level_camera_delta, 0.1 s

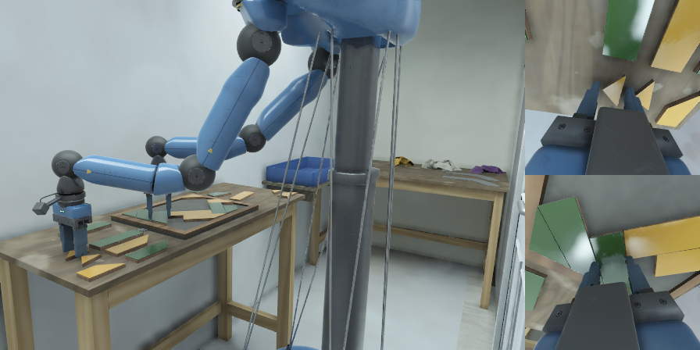R -341 364 1230, 0 100 0, 97 0 24, 49. L -486 379 938, 0 100 0, 85 1 -52, 46. Base. Camera 388, 0 18 98, 100 -2 0

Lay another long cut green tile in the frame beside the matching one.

R501499500500501500515 L500500500500500500477 B500500500
